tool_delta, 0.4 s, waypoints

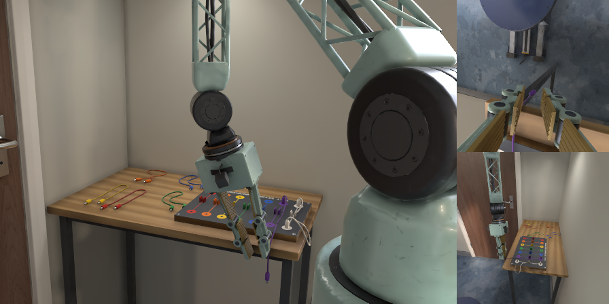R 77 471 933, 33 95 0, -88 30 36, 30. Base. Camera 1284, 1 25 97, 100 -3 0

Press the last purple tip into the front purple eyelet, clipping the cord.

R500499558500495501500 B500500500
